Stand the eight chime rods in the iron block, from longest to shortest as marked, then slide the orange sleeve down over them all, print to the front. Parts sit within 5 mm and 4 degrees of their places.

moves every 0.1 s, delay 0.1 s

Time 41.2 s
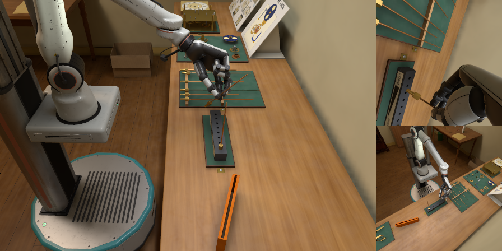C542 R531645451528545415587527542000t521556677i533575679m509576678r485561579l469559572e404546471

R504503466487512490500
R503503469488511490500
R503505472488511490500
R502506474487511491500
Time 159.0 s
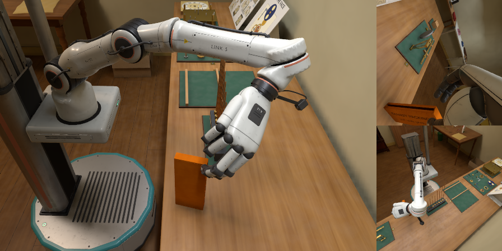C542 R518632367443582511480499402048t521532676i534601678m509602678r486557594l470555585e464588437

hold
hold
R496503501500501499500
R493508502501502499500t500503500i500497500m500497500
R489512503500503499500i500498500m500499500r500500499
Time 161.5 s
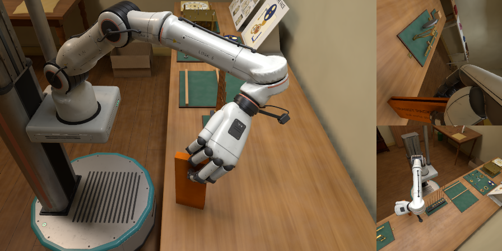C542 R510644369445582514476500403015t522548676i533585678m508585677r486557588l470557579e456578439

R499493500r499501496l500501497
R499486501501499499500
R499479501502498497500t503535486r500501496l500501497
R498470501504495495500
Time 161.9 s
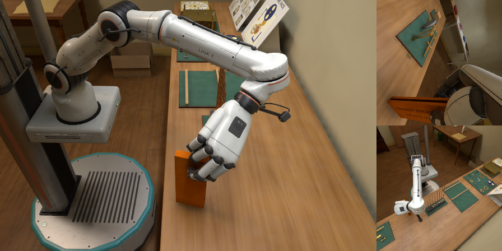C542 R510639369446583514477502403015t522548676i533585678m508585677r486558583l469558575e455576439

R498463501506492493500
R498458502507491490500r500502498l500501498
R498458502508490489500
R498459503509489488500
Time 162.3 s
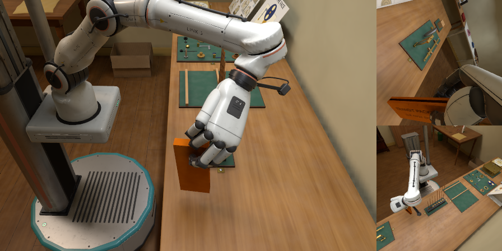C542 R510625370453587516489513401015t521548676i533585678m508585677r486559580l469559572e446567441

R499460504510488487500r499502499
R499462505509489488500
R500464506509489488500
R500467506509489488500
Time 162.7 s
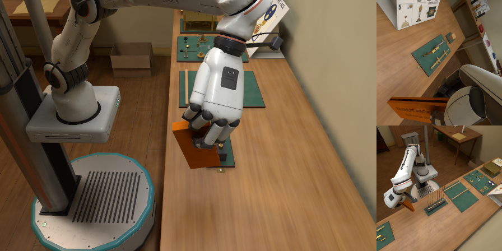C542 R511608372465591521510526404015t521548676i533585678m508585677r486561579l469560572e438561442

R500468506509489487500
R500471508509489487500
R501473509510489488500
R502474509510489488500
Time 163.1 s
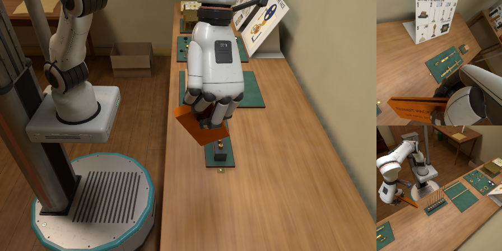C542 R512596376477593529532535412015t521548676i533585678m508585677r485561579l469559572e432558441

R502476509510489487500
R501478511510489487500
R502480511510489488500
R503482511510489488500
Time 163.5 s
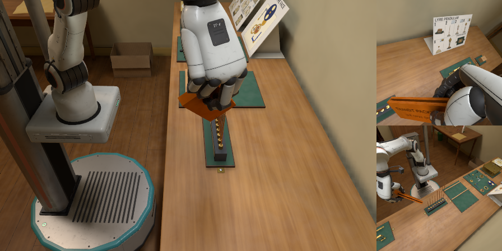C542 R514586380487591539554539425015t521548676i533585678m508585677r485561579l469559572e428558438

R504484512510489488500
R503485513510489488500
R503487514510489488500
R504489514510490488500
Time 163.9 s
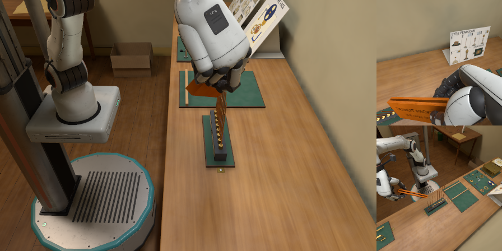C542 R516579386495587549572537442015t521548676i533585678m508585677r485561579l469559572e426558436

R505490514510490488500
R505492515511489488500
R505493515511489488500
R505494516510489488500
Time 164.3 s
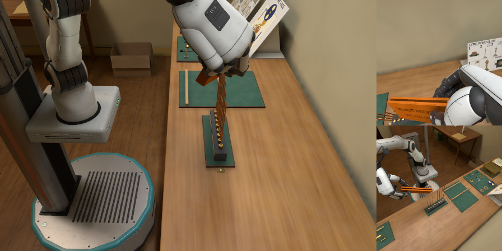C542 R519574393500580561587531460015t521548676i533585678m508585677r485561579l469559572e425558434

R505495517510489488500
R506496517510489489500
R507497517510489489500
R507499518510489489500
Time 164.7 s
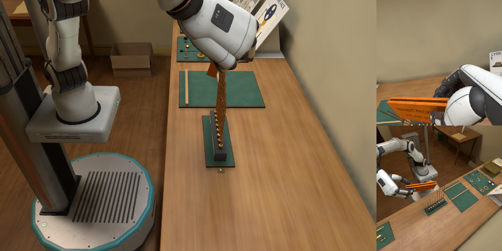C542 R522572400501571571596519480015t521548676i533585678m508585677r485561579l469559572e425559432

R507500519510489488500
R508500523510490490500
R510500528508492492500
R511502530505495494500
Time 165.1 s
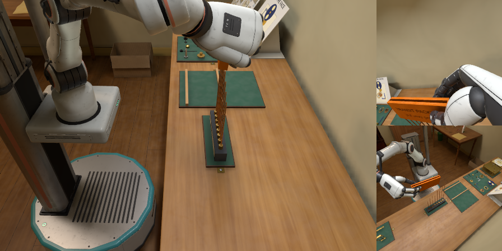C542 R525571410499560580600505498015t521548676i533585678m508585677r485561579l469559572e427560432

R511502530503497496500
R508501525
R505501517
R502500509
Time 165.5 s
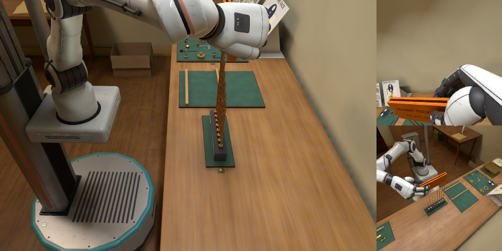C542 R530572421498557582600500503015t521548676i533585678m508585677r485561579l469559572e426557437

hold
hold
R498502500501500499500
R497505500
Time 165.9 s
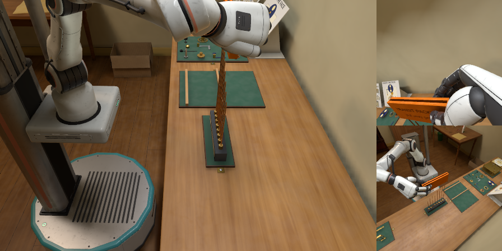C542 R530573422498557582600500502015t521548676i533585678m508585677r485561579l469559572e426557437

R497508499501500498500
R498510500
R498512500
R499512501
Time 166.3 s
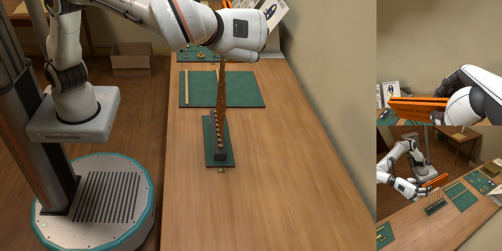C542 R530578422499556583600498502015t521548676i533585678m508585677r485561579l469559572e425556438

R499512501
R499512501
R499511501t502535486i497482493m499482491
R499511500
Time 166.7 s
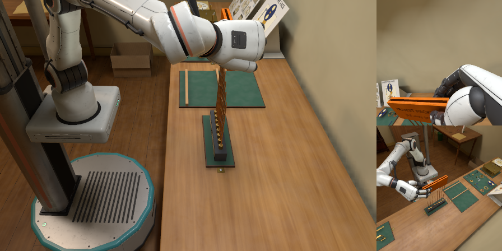C542 R530582422499556583600498502015t521548676i533585678m508585677r485561579l469559572e425556438

R499509500
R498506501
R498503501
hold
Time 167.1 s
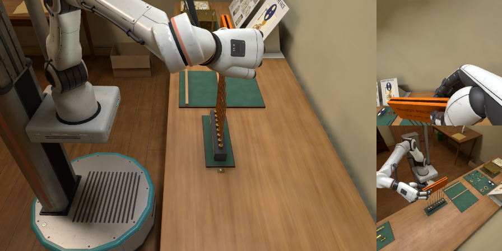C542 R530586422499556583600498502015t521548676i533585678m508585677r485561579l469559572e424556438

hold
hold
R499501501
R499503501
R499507501
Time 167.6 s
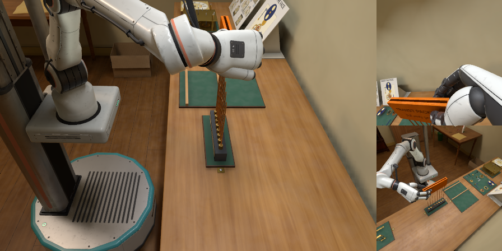C542 R530587422499556583600498502015t521548676i533585678m508585677r485561579l469559572e424556438

R499510501
R499513501
R499514501
R499515500
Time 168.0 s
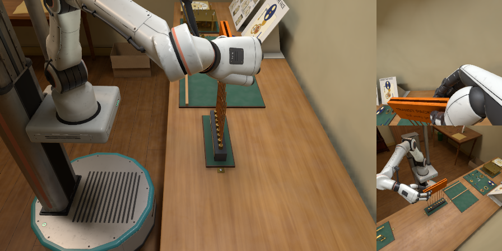C542 R530593422499556583600498502015t521548676i533585678m508585677r485561579l469559572e425556438

R499515500499501500500
R499515501
R498515501
R499516501
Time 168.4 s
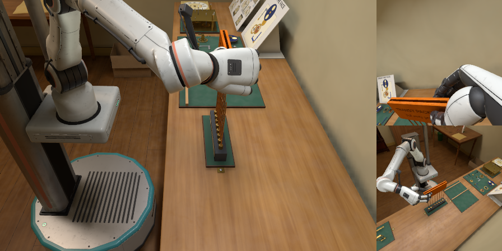C542 R530599422500557582600498502015t521548676i533585678m508585677r485561579l469559572e425556438

R499516501
R499515501
R499515500
R499515500
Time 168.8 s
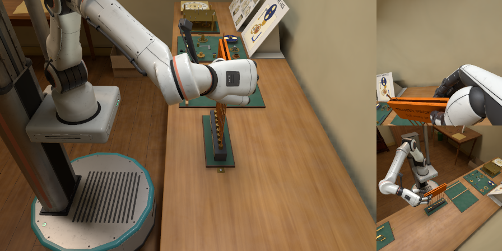C542 R530607422500557582600498502015t521548676i533585678m508585677r485561579l469559572e425557437

R498516501
R498512501
R499507501
R499503501
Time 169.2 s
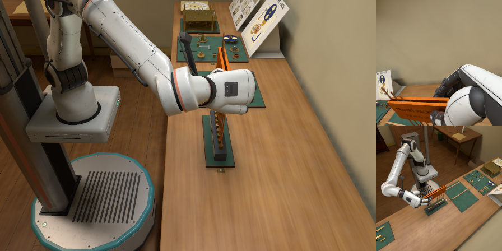C542 R530613422500557582600498501015t521548676i533585678m508585677r485561579l469559572e426557437

R499501501
hold
hold
R499501500
R500504501
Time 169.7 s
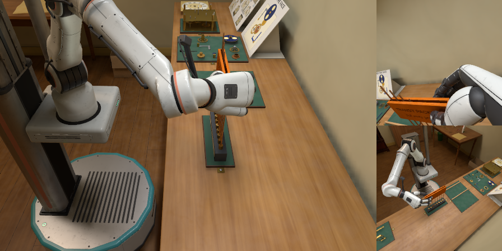C542 R530614422500557582600498501015t521548676i533585678m508585677r485561579l469559572e426558437

R500510501
R500516501
R499521501
R499524501
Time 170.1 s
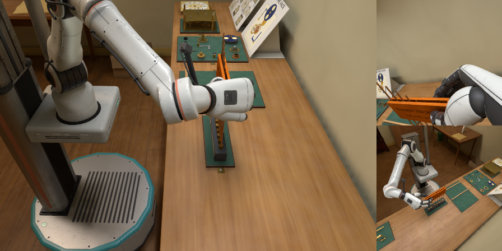C542 R530620422500557582600498502015t521548676i533585678m508585677r485561579l469559572e428559435

R499526501
R499527501
R499527501
R499526501
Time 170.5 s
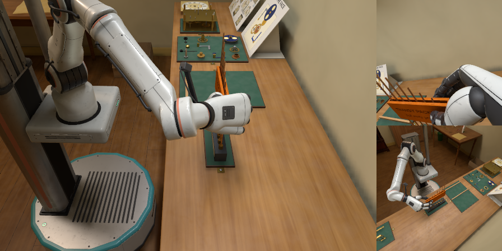C542 R531632422500557582600498502015t521548676i533585678m508585677r485561579l469559572e430561433

R498526501
R498526500
R499526500
R499525501
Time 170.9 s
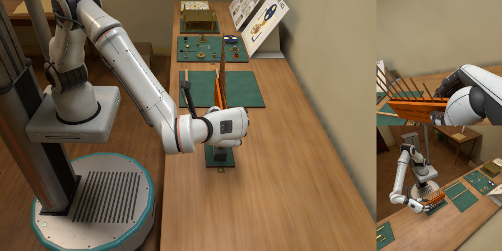C542 R531645422500556583600498502015t521548676i533585678m508585677r485561579l469559572e433564430

R499523501
R499519501
R499515501
R499509501
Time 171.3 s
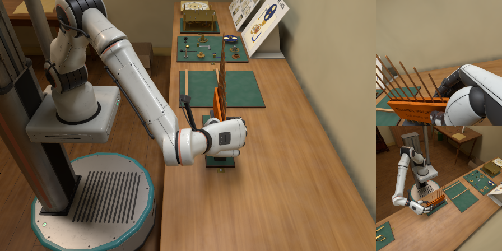C542 R531653422500556583600498501015t521548676i533585678m508585677r485561579l469559572e436567427

R499504500
R498503500
hold
R499500501
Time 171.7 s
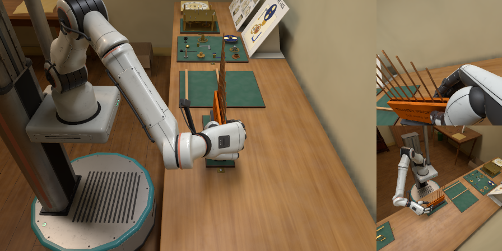C542 R531655422500557582600498501015t521548676i533585678m508585677r485561579l469559572e436568427

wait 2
Rt501518494i499491497m500490495
R499500501t499500500i500499500m500499500
Rt500499500i500501500m500501500
Rt500499500i500502500m500502500
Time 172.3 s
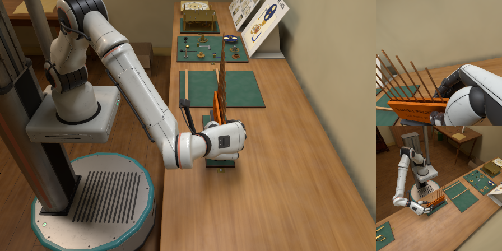C542 R531655422500557582600498501019t521545676i533586678m508586678r485561579l469559572e436568427

Rt500499500i500502500m500502500
Rt500498500i500503500m500502500
R499498498t500491500i500508500m500508500r500498505l501498505
R499497494t500487500i500513500m500513500l500498504
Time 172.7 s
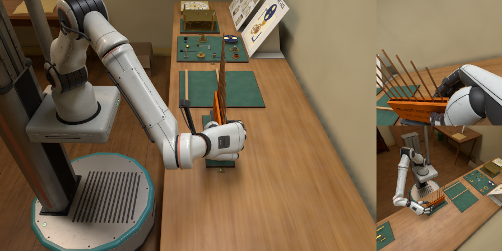C542 R530655421500557582600498501032t521539676i533593678m508593678r486560582l469558575e436568427

R499495488r500497509l501497508
R500494483m501506500r500499506l501499505
R499492478t501498500r500500505l501500504
R498490474r500500503l501500502
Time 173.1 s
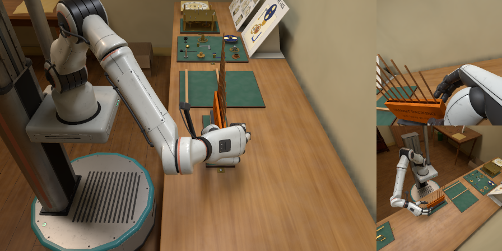C542 R530653414500557582600498501048t521532676i533601678m509601678r486558589l469556581e436570423

R497485470r500500503l500500502
R495482469l500500502
R493479468r500499502l500500502
R493477469
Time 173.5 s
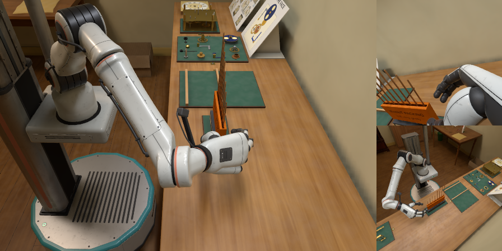C542 R529646401500557582600498501048t521531676i533601678m509601678r486558592l469556583e435574418

R493478472r500499501l501499501
R494482478500499500500
R496487485
R498492492
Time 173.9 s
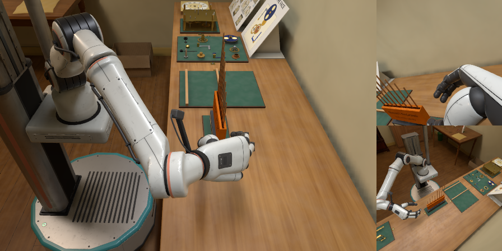C542 R526638390500557582600498502048t521531676i533601678m509601678r486557593l470555584e435577414

R498496497
hold
hold
hold
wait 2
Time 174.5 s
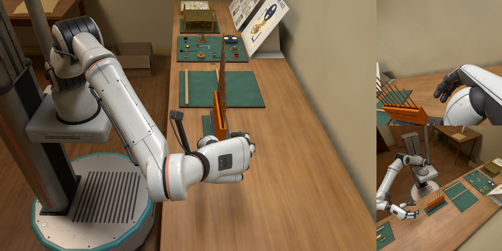C542 R526638389500557582600498502048t521531676i533601678m509601678r486557593l470555584e435578413

R500498502
hold
hold
hold
hold
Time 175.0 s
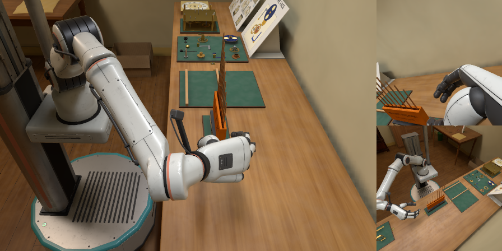C542 R526637389500557582600498502048t521531676i533601678m509601678r486557593l470555584e435578413

hold
hold
hold
hold
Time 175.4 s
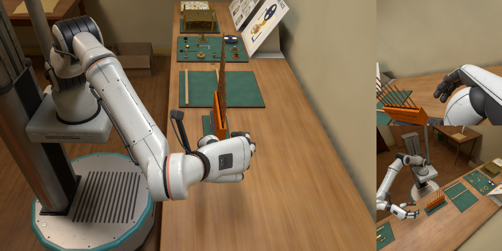C542 R526637389500557582600498502048t521531676i533601678m509601678r486557593l470555584e435578413

hold
hold
hold
hold
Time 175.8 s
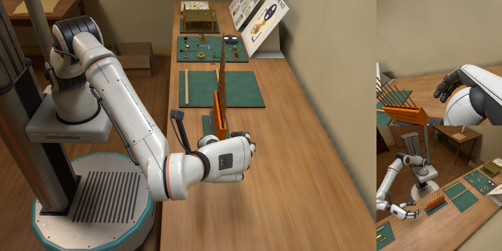C542 R526637389500557582600498502048t521531676i533601678m509601678r486557593l470555584e435578413

done
